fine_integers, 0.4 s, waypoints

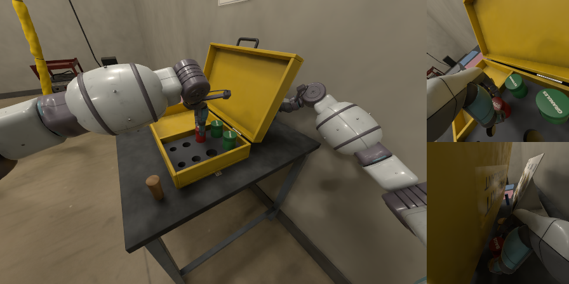R 743 -441 84, -7 70 -71, 100 10 0, 64, tips 21 15 153, 30 100 155, 6 101 155. L 760 -180 107, 1 0 -100, -96 28 -1, 34, tips 21 -31 153, 30 -84 154, 5 -86 154. Base. Head -22 38. Camera 258 -32 440, 73 -29 -62, -37 -93 0
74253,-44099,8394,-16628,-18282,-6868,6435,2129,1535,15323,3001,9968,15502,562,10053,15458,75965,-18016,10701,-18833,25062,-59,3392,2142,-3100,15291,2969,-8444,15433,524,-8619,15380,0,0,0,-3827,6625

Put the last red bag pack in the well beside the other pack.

74267,-44127,8387,-16628,-18281,-6867,3797,2139,3010,15328,2998,8507,15506,565,8584,15460,75970,-18006,10661,-18834,25058,-60,3614,2142,-3000,15291,2999,-8571,15449,537,-8746,15398,1,0,0,-3820,6626
